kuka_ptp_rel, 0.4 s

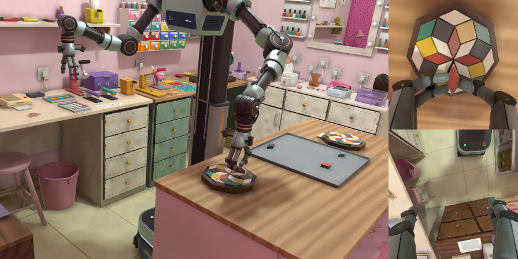R joints 29 7 85 7 -114 -91, 551 -282 242, 0 0 -100, 0 100 0, 126, tips 0 -75 146, 12 74 147, -12 74 147. L joints -24 58 74 65 -58 -4, 276 613 63, 0 1 -100, -98 -20 0, 16, tips 0 18 130, 12 -15 131, -12 -15 131. Torso joints 931. Base. Camera 1199 1449 629, -61 -72 -33, -78 62 8

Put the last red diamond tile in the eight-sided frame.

R: PTP_REL {A1 -0.11, A2 0.01, A3 0.23, A4 0.01, A5 -0.09, A6 0.03}
L: PTP_REL {A1 3.23, A2 -3.44, A3 -3.67, A4 -2.67, A5 -0.46, A6 -2.74}
L: GRIP(1.4)
